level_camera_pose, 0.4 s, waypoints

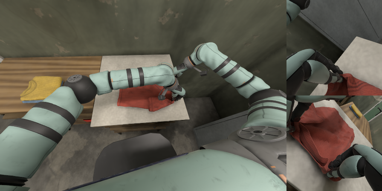R 196 454 354, 3 100 0, -100 3 -4, 0, tips 11 36 105, 19 43 106, 4 44 106. L 189 455 228, 3 100 0, -100 3 6, 0, tips 13 -35 106, 19 -43 106, 2 -40 105. Base. Head -14 52. Camera 486, 4 88 47, 100 -4 0
R549613339503600500400503496000t500500500i500500500m500500500 L547614307503600500400503506000t500500500i500500500m500500500 B500500500 E500500

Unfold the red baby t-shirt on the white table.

R552615339503600500400503502000t504527488i497484492m500491495 L550615307503600500400503507000t503473488i496518492m502507497
